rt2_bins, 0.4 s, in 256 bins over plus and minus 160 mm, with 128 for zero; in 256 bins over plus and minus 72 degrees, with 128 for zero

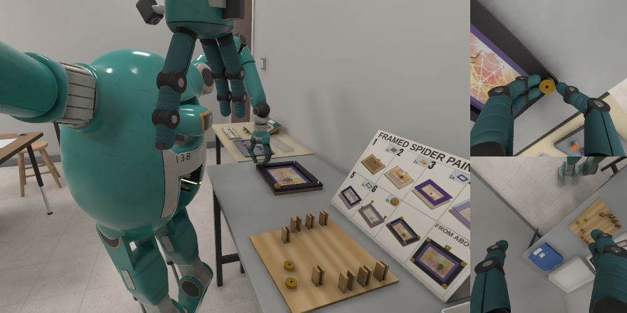R 370 -286 1195, 0 0 -100, 0 100 0, 126, tips 0 -75 146, 12 74 147, -12 74 147. L 164 496 807, 0 -2 -100, -99 16 0, 24, tips 0 20 145, 12 -20 147, -12 -20 146. Base. Camera 529 -545 1264, -39 84 -37, 91 42 -1

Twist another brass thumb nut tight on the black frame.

0 128 128 128 128 128 128 0 128 128 128 128 128 128 128 128 128 128 127 130 129 129 203 199 128 130 129 128 127 128 128 128 128 128 128 128
